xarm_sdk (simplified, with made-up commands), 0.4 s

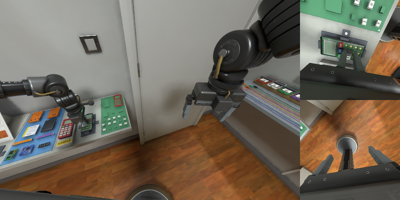R 353 -157 321, 0 0 -100, 0 -100 0, 110. L 461 438 55, 0 0 -100, -91 -41 0, 19. Camera 132 7 594, 72 5 -69, 7 -100 0
right.set_servo_cartesian([353.2, -157.4, 320.5, -179.9, -0.1, 0.0])
right.set_gripper_position(850)
left.set_servo_cartesian([460.5, 438.4, 55.1, -179.8, 0.0, -65.8])
left.set_gripper_position(149)

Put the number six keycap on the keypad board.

right.set_servo_cartesian([353.2, -157.8, 320.3, -179.9, -0.1, 0.0])
left.set_servo_cartesian([482.6, 372.3, 55.2, -179.8, 0.0, -65.9])
